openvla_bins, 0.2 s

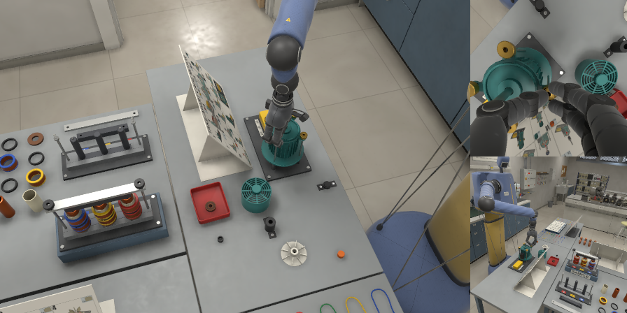R 137 -63 1432, 0 56 83, -50 72 -48, 0, tips 0 -12 175, 15 9 177, -15 10 178. Base. Camera 1357, 0 -56 -83

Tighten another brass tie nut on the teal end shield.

128 128 128 129 170 190 0 128 128 128 128 128 128 128 128 128 128 128 128
